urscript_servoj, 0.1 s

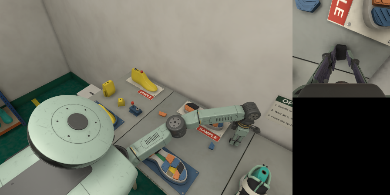R joints 12 106 86 38 83 105 17, 799 -358 26, 0 0 -100, 93 36 0, 29. Torso joints 477. Base. Camera 56 -383 916, 52 50 -69, 67 -74 -3
servoj([0.2111, 1.8488, 1.5077, 0.6660, 1.4437, 1.8271, 0.3041])
rq_move(194)
set_torso([0.477])
set_base([0.000, 0.000, 0.0000])

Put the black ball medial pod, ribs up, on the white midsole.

servoj([0.2268, 1.8633, 1.5078, 0.6339, 1.4432, 1.8421, 0.3192])
rq_move(214)
set_base([0.000, 0.000, 0.0001])
